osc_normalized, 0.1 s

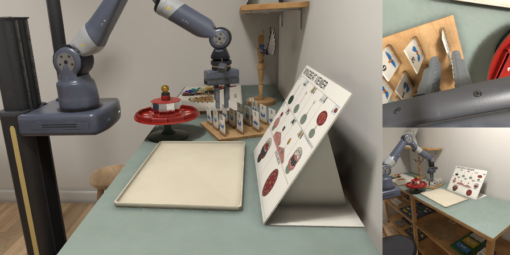R 583 -25 121, 0 0 -100, -93 -36 0, 20. Base. Camera 627 -1249 398, -12 95 -28, 99 11 -5

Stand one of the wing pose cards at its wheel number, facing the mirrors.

[-0.011, -0.004, -0.042, 0.000, 0.000, 0.000, 0.63, 0.000, 0.000, 0.000]
